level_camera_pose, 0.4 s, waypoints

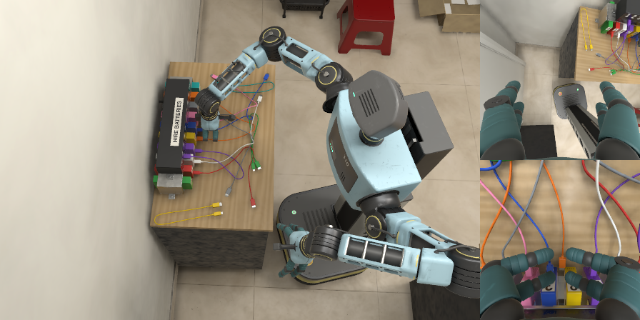R -124 1571 803, 0 100 0, -5 0 -100, 13, tips 19 -15 109, 19 15 109, -19 14 109, -19 -14 109. L 117 1281 283, -33 93 14, -1 -15 99, 112, tips 19 66 131, 19 -66 131, -19 -66 131, -19 66 131. Base. Camera 2435, -1 92 40, 100 1 0
R469893451500600500495500400013t500500500i500500500m500500500r500500500 L529820321467593514499485599112t500500500i500500500m500500500r500500500 B500500500

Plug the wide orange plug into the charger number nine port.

R476907449500600500495500400014t500500499r500499500
